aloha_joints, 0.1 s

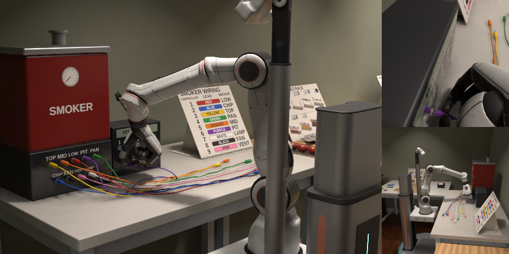R joints -19 5 105 -49 72 117, 627 99 41, 44 28 -85, -5 -94 -33, 0, tips 24 52 155, 26 79 157, 10 64 89, -14 61 80, -31 59 72. Torso joints 350. Base. Camera -843 1197 522, 71 -68 -18, -69 -72 0
[-0.338, 0.089, 1.841, -0.858, 1.251, 2.044, 0.00, 0.024, 0.052, 0.155, 0.026, 0.079, 0.157, 0.010, 0.064, 0.089, -0.014, 0.061, 0.080, -0.031, 0.059, 0.072, 0.350, 0.000, 0.000, 0.000]

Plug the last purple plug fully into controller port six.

[-0.336, 0.093, 1.834, -0.857, 1.250, 2.042, 0.00, 0.027, 0.067, 0.148, 0.029, 0.065, 0.149, 0.010, 0.064, 0.089, -0.014, 0.062, 0.080, -0.030, 0.060, 0.073, 0.349, 0.000, 0.000, 0.000]
